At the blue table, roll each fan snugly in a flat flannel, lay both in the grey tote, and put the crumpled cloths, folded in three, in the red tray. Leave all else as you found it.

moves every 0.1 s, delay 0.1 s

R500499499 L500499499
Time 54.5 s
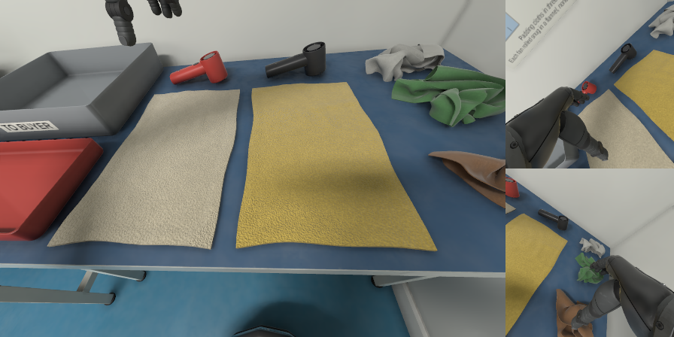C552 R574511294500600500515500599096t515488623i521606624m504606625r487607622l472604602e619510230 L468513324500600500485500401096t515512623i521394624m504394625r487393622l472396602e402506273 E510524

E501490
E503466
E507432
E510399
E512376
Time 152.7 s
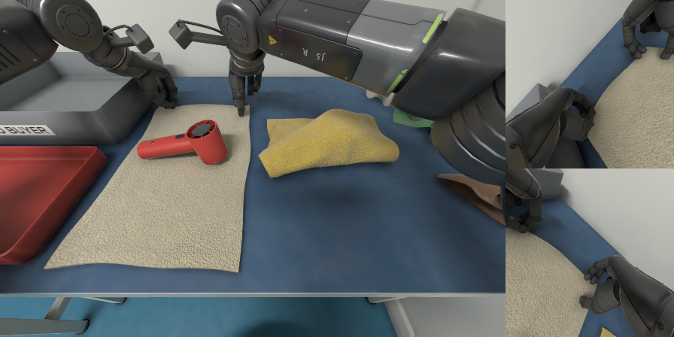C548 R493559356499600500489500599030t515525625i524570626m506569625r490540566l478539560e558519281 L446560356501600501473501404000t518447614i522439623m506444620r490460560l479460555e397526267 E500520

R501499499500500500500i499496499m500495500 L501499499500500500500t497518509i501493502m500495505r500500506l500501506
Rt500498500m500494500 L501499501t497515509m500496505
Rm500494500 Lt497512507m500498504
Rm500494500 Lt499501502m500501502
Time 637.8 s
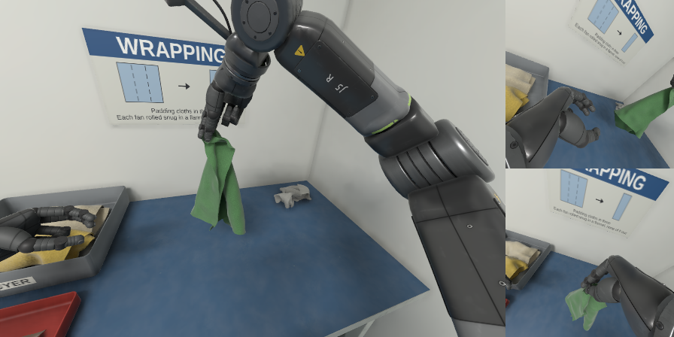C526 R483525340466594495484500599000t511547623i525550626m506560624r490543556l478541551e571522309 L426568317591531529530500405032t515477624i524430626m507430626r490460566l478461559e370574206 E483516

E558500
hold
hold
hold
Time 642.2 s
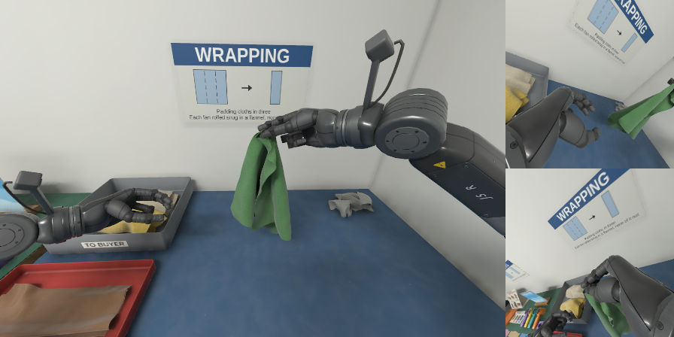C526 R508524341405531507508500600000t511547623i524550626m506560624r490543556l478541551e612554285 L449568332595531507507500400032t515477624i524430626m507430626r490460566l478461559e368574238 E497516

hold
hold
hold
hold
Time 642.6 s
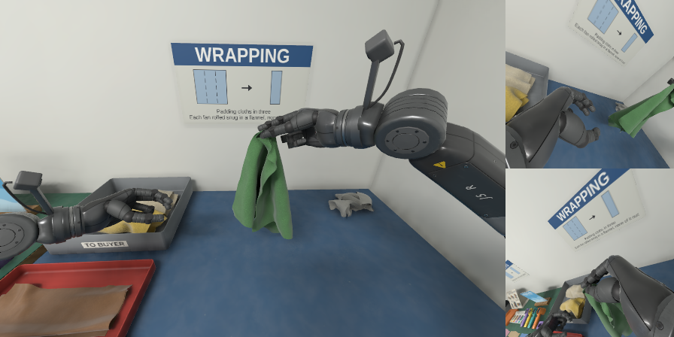C526 R508524341405531507508500600000t511547623i524550626m506560624r490543556l478541551e612554285 L449568332595531507507500400032t515477624i524430626m507430626r490460566l478461559e368574238 E497516

hold
hold
hold
hold
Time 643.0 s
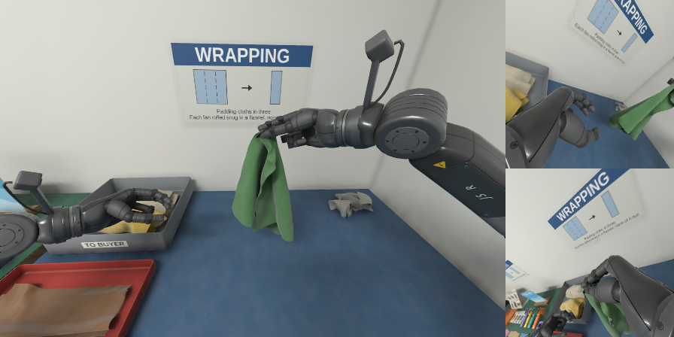C526 R508524341405531507508500600000t511547623i524550626m506560624r490543556l478541551e612554285 L449568332595531507507500400032t515477624i524430626m507430626r490460566l478461559e368574238 E497516

hold
hold
hold
hold
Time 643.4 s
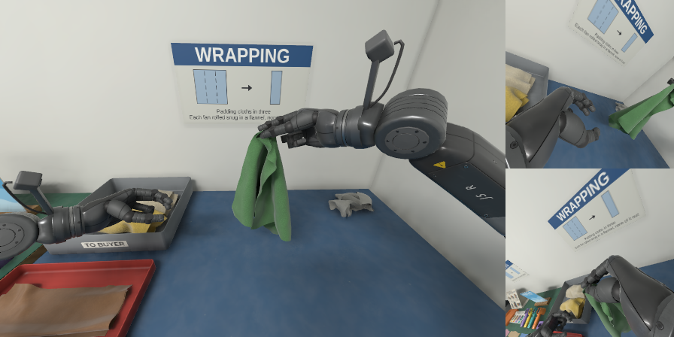C526 R508524341405531507508500600000t511547623i524550626m506560624r490543556l478541551e612554285 L449568332595531507507500400032t515477624i524430626m507430626r490460566l478461559e368574238 E497516

hold
hold
hold
hold
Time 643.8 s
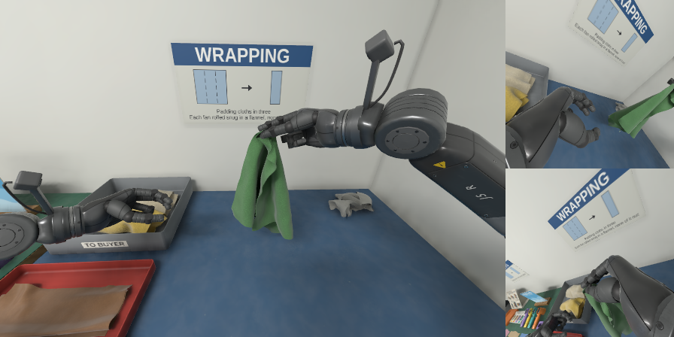C526 R508524341405531507508500600000t511547623i524550626m506560624r490543556l478541551e612554285 L449568332595531507507500400032t515477624i524430626m507430626r490460566l478461559e368574238 E497516

hold
hold
hold
hold
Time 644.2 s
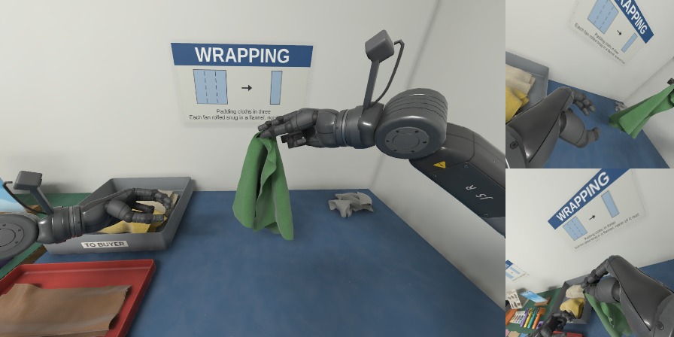C526 R508524341405531507508500600000t511547623i524550626m506560624r490543556l478541551e612554285 L449568332595531507507500400032t515477624i524430626m507430626r490460566l478461559e368574238 E497516

hold
hold
hold
hold
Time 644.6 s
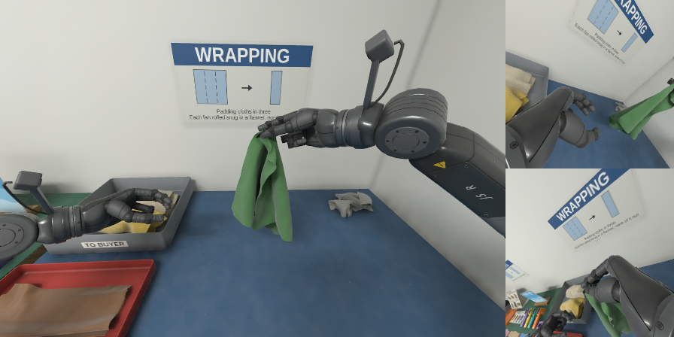C526 R508524341405531507508500600000t511547623i524550626m506560624r490543556l478541551e612554285 L449568332595531507507500400032t515477624i524430626m507430626r490460566l478461559e368574238 E497516

hold
hold
hold
hold
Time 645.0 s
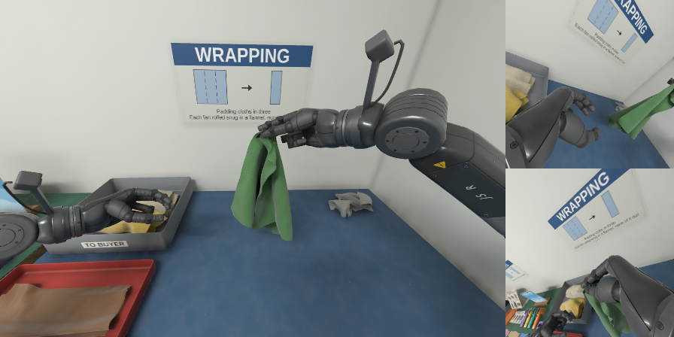C526 R508524341405531507508500600000t511547623i524550626m506560624r490543556l478541551e612554285 L449568332595531507507500400032t515477624i524430626m507430626r490460566l478461559e368574238 E497516

hold
hold
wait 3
L506503499500500498500t500498500i500502500m500502500
L513509499500501497500t500496499i499503499m500503499
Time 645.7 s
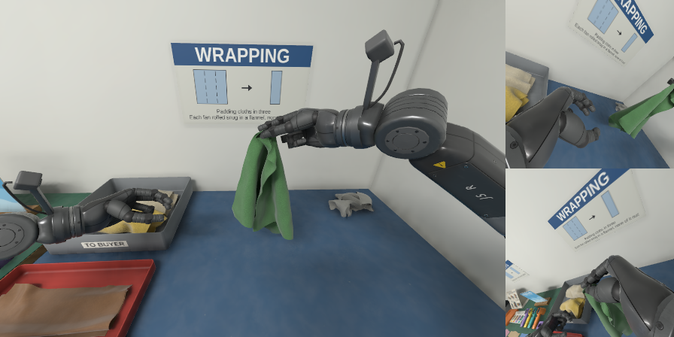C526 R508524341405531507508500600000t511547623i524550626m506560624r490543556l478541551e612554285 L449568332595531507507500400032t515477624i524430626m507430626r490460566l478461559e368574238 E497516

L522516499500501495500t500498500i500501500m500501500
L526519500500500494500
L529520500500500493500
L529519500500500493500
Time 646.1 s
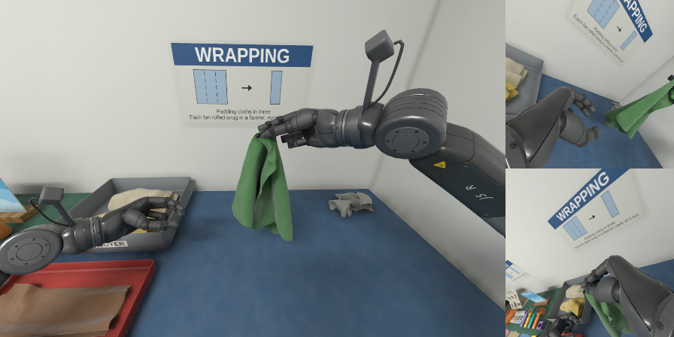C527 R508524341405531507508500600000t511547623i524550626m506560624r490543556l478541551e612554285 L457574332597524506506500400028t515475624i524431626m507432625r490460566l478461559e370578240 E497516

L528517500501500494500
L527515500501500495500
L526512500500500496500
L525509500500500496500
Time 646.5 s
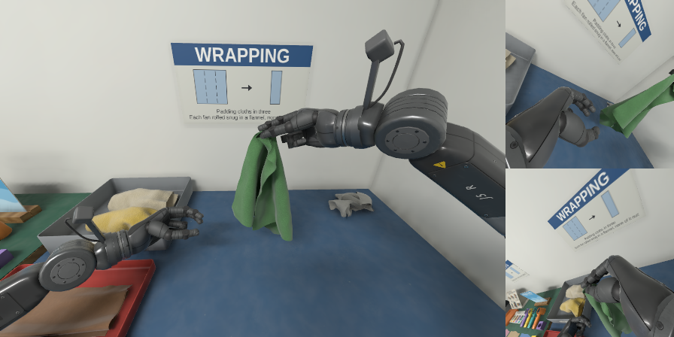C527 R508524341405531508508500600000t511547623i524550626m506560624r490543556l478541551e611554285 L468581333598517506506500400028t515475624i524431626m507431625r490460566l478461559e373584245 E497516

L524505500
L523503500500499498500
L523502500
L522501500500499498500
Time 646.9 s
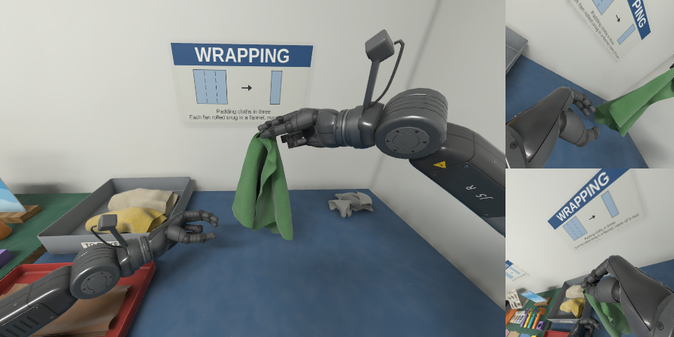C527 R508524341405531508508500600000t511547623i524550626m506560624r490543556l478541551e611554285 L477583333599513506506499400028t515475624i524431626m507431625r490460566l478461559e377588250 E497516

L521500501
L520500501500498499500
L519500502500498499500
L518501502500498499500
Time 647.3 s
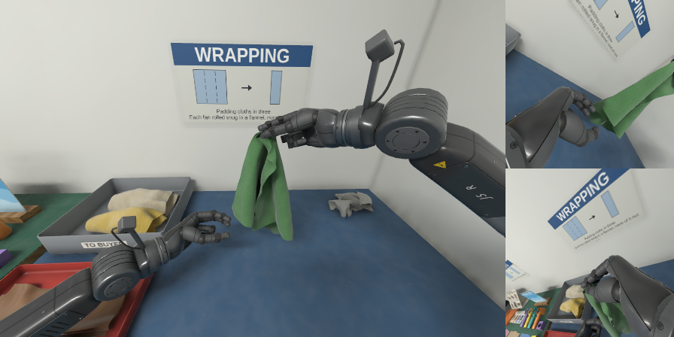C527 R508524341405531507508500600000t511547623i524550626m506560624r490543556l478541551e611554285 L485584334599512508508499400028t515475624i524431626m507431625r490460566l478461559e383598254 E497516

L518500502500498499500
L517499501500497499500
L514499500
L510499500
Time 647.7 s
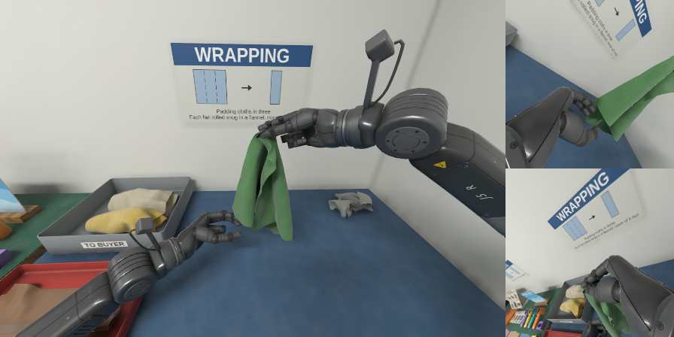C527 R508524341405531508508500600000t511547623i524550626m506560624r490543556l478541551e611554285 L492584335599510510511499401028t515475624i524431626m507431625r490460566l478461559e391606256 E497516

L505499500
hold
hold
L500499499
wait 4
L499499499
hold
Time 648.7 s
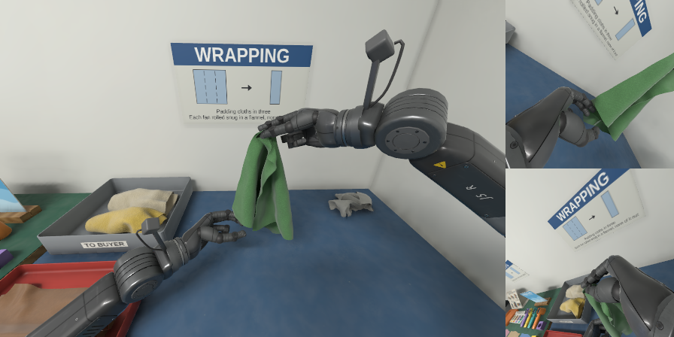C527 R508524341405531507508500600000t511547623i524550626m506560624r490543556l478541551e611554285 L494584335599510511511499401028t515475624i524431626m507431625r490460566l478461559e394609257 E497516

hold
hold
Le498497501
Le492487503
Le486478506
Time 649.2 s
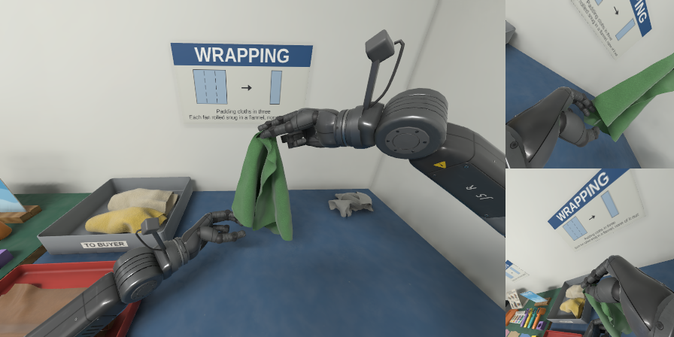C527 R508524341405531507508500600000t511547623i524550626m506560624r490543556l478541551e611554285 L494584335599510511511499401028t515475624i524431626m507431625r490460566l478461559e394608257 E497516

Le484472508
Le485473508
Le488473508
Le490475507
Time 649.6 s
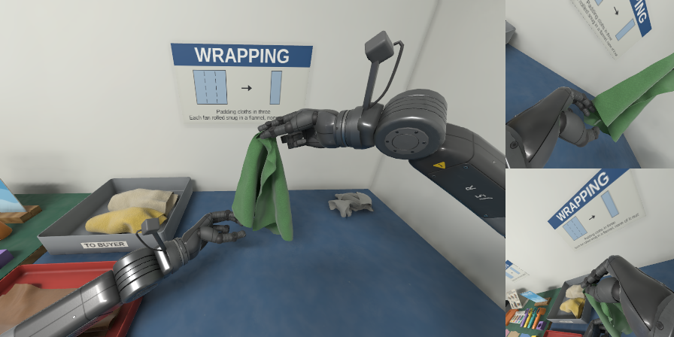C526 R508525341405531507508500600000t511547623i524550626m506560624r490543556l478541551e611554285 L493584335599510511511499401028t515475624i524431626m507431625r490460566l478461559e388600260 E497516

Le491477506
hold
hold
hold
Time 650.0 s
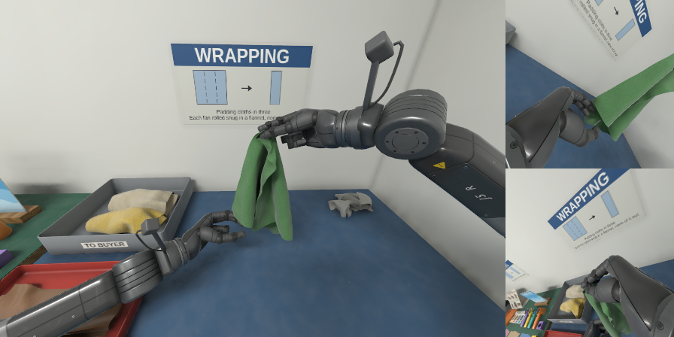C526 R508525341405531507508500600000t511547623i524550626m506560624r490543556l478541551e611554285 L493584335599510511511499401028t515475624i524431626m507431625r490460566l478461559e385592262 E497516

L503499499
L505499499
L509499500501499501500e506502507
L511498500
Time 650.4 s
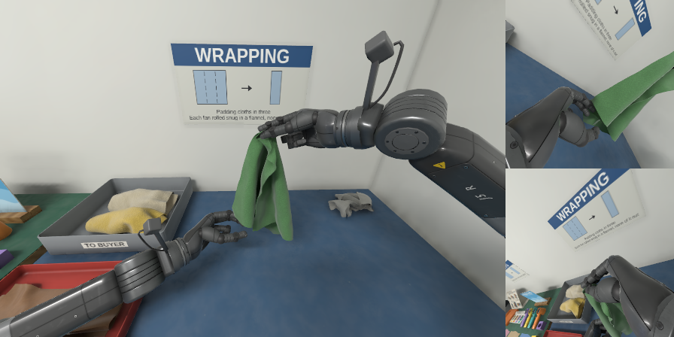C526 R508525341405531507508500600000t511547623i524550626m506560624r490543556l478541551e611554285 L495584335599510511511499401028t515475624i524431626m507431625r490460566l478461559e386592263 E497516

L513498500
L513498500
L513498501
L513498501
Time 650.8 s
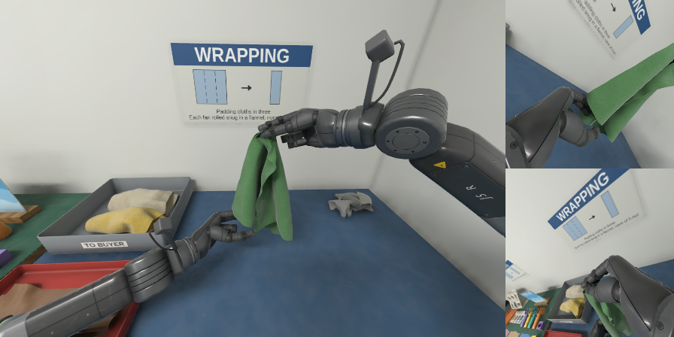C527 R508524341405531508508500600000t511547623i524550626m506560624r490543556l478541551e611554285 L499584336599511512512500401028t515475624i524431626m507431625r490460566l478461559e389593266 E497516

L512498501
L512498500
L510499500
L508499499
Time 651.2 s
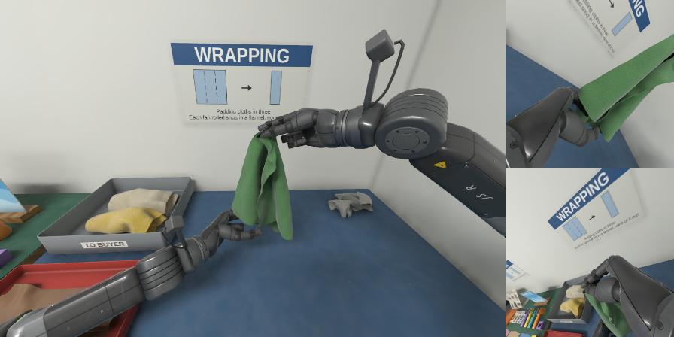C527 R508524341405531507508500600000t511547623i524550626m506560624r490543556l478541551e611554285 L504583337599511512512500401028t515475624i524431626m507431625r490460566l478461559e393595269 E497516

hold
hold
hold
hold
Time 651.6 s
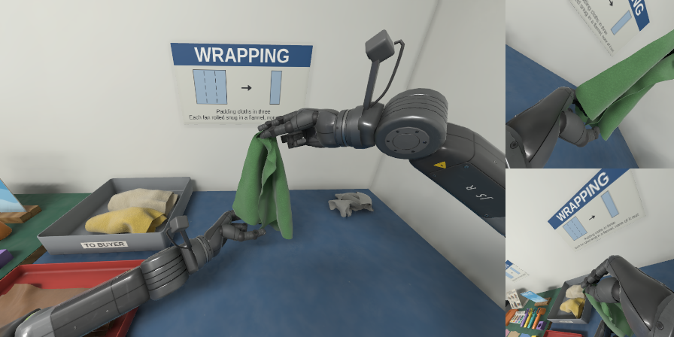C527 R508524341405531507508500600000t511547623i524550626m506560624r490543556l478541551e611554285 L506584337599511512512500401028t515475624i524431626m507431625r490460566l478461559e395596270 E497516

hold
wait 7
L500500499501500498500
L499502500501500495500
L499504500501500491500
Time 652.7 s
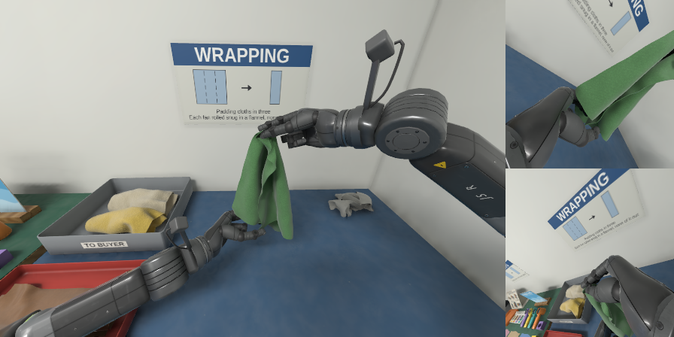C527 R508524341405531507508500600000t511547623i524550626m506560624r490543556l478541551e611554285 L506584337599509512512500401028t515475624i524431626m507431625r490460566l478461559e395597269 E497516

L498504499501500489500
L499503499502500488500
L499502499502500487500
L500501499502500487500
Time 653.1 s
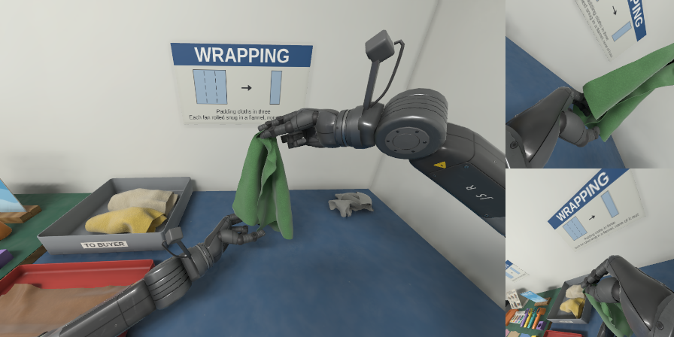C527 R508524341405531507508500600000t511547623i524550626m506560624r490543556l478541551e611554285 L505585337599495512512501401028t515475624i524431626m507431625r490460566l478461559e398606265 E497516

L501500499501500488500
L502498499501500490500
L502503500500500492500
L503506500
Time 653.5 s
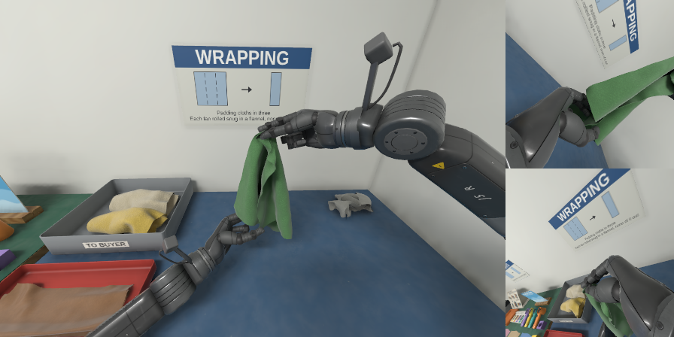C526 R508525341405531508508500600000t511547623i524550626m506560624r490543556l478541551e611555287 L505583338597480511512503401028t515475624i524431626m507431625r490460566l478461559e404617261 E497516

L499501502499500501500
L499500502
hold
L499501502500500500500
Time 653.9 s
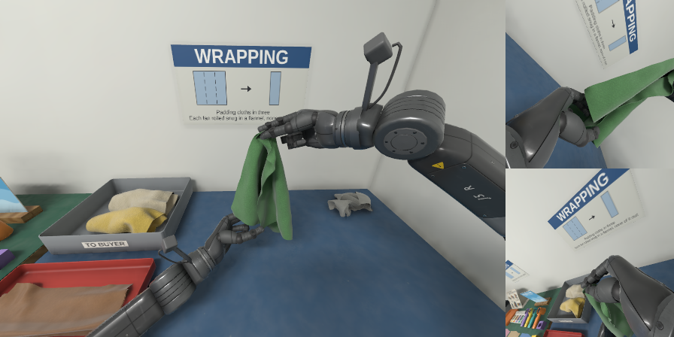C526 R508524341405531508508500600000t511547623i524550626m506560624r490543556l478541551e611554286 L504582338597481512512502401028t515475624i524431626m507431625r490460566l478461559e404617260 E497516

hold
L498498500
L498496498
L498493497
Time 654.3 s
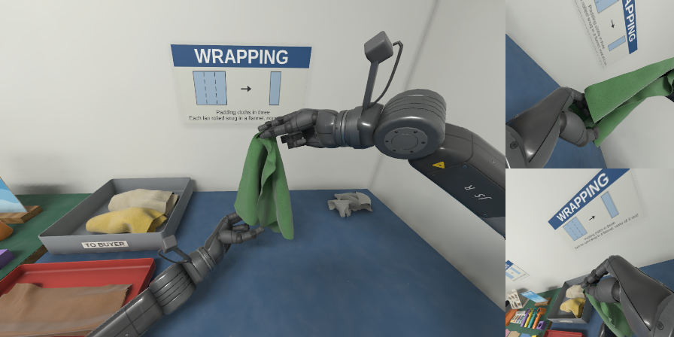C526 R508524341405531508508500600000t511547623i524550626m506560624r490543556l478541551e611554286 L505582337597481511512503401028t515475624i524431626m507431625r490460566l478461559e404617260 E497516

L499492496
L499494497
hold
hold
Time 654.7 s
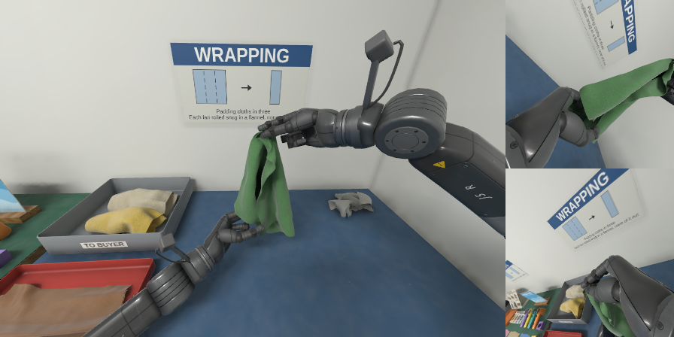C527 R508524341405531507508500600000t511547623i524550626m506560624r490543556l478541551e611554285 L505580336597481512512502401028t515475624i524431626m507431625r490460566l478461559e404616260 E497516

hold
L500499499
hold
hold
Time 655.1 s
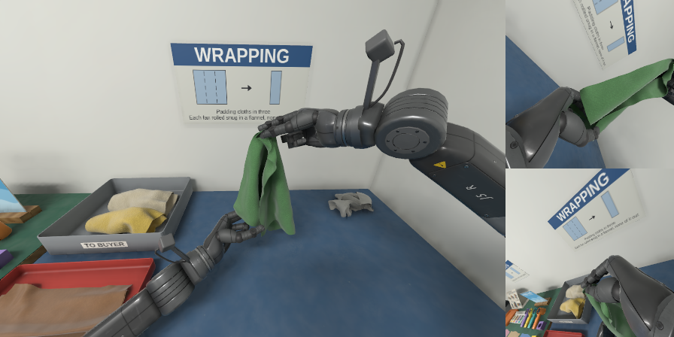C526 R508524341405531508508500600000t511547623i524550626m506560624r490543556l478541551e611554285 L505580336597481512512502401028t515475624i524431626m507431625r490460566l478461559e404616260 E497516

hold
hold
hold
hold
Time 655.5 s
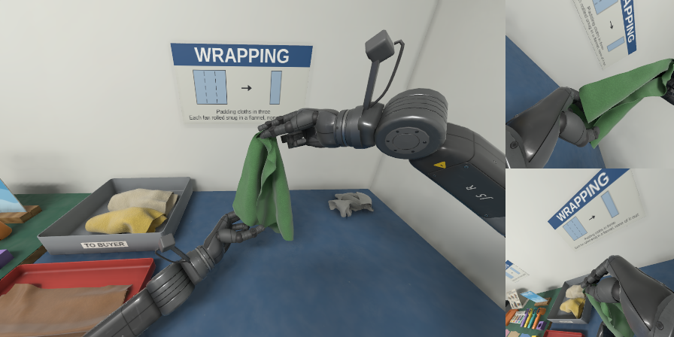C526 R508524341405531507508500600000t511547623i524550626m506560624r490543556l478541551e611554285 L505580336597481512512502401028t515475624i524431626m507431625r490460566l478461559e404616260 E497516

hold
hold
hold
hold
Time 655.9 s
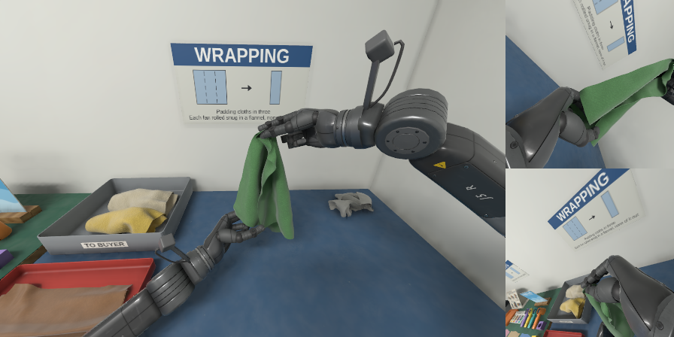C526 R508524341405531507508500600000t511547623i524550626m506560624r490543556l478541551e611554285 L505580336597481512512502401028t515475624i524431626m507431625r490460566l478461559e404616260 E497516

hold
hold
hold
hold
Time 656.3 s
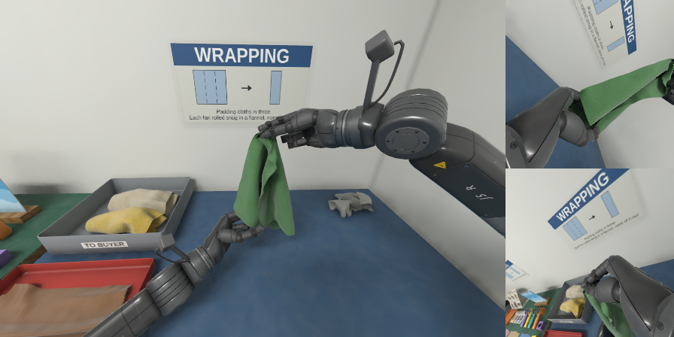C526 R508524341405531507508500600000t511547623i524550626m506560624r490543556l478541551e611554285 L505580336597481512512502401028t515475624i524431626m507431625r490460566l478461559e404616260 E497516

hold
L499498499
R500494497e498499501 L499494498e503499498
R500486496501500500500e496495500 L500486498501500500500e507494495
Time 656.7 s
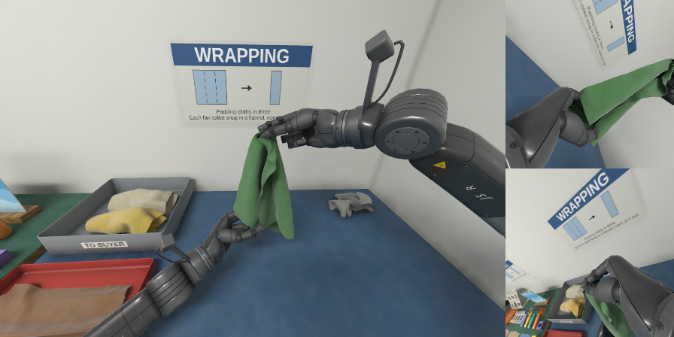C526 R508524341405531507508500600000t511547623i524550626m506560624r490543556l478541551e611554285 L505580336597481512512502401028t515475624i524431626m507431625r490460566l478461559e404616260 E497516

R500476496e494488498 L500477497e510486492
R499470496e493481497 L500470498e509479492
R499469498e492478497 L500469498e508476494
R499471499e493478497 L499471499e507476495
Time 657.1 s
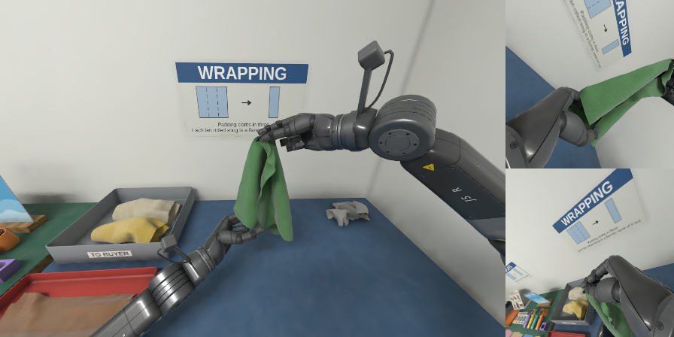C524 R508524345405531508508499600000t511547623i524550626m506560624r490543556l478541551e609558290 L504579340597481511512503401028t515475624i524431626m507431625r490460566l478461559e406620263 E497516

R499476500e495480496 L499477500e505476494
R500477500e496480495 L499477500e505476494
R500477500e496479495 L500477500e504475495
R500477500e497479496 L500476499e504475495
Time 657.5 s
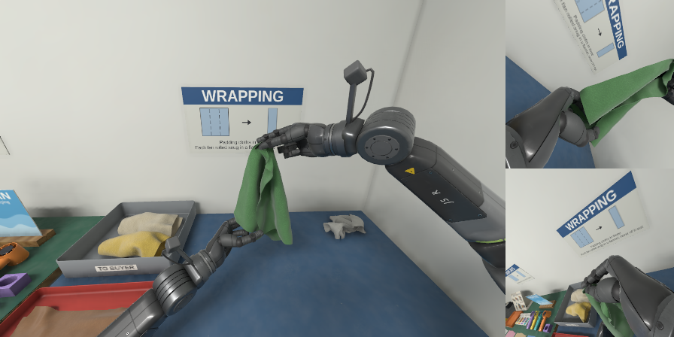C521 R507525351405531508508499600000t511547623i524550626m506560624r490543556l478541551e607561295 L504581347597481511512503401028t515475624i524431626m507431625r490460566l478461559e408622267 E497516

R499478499e496479496 L500478499e504475495
R499477500e496479496 L499477499e504475495
R499476500e496478497 L499477500e504476495
R500479501e496480497 L499479500e505477495
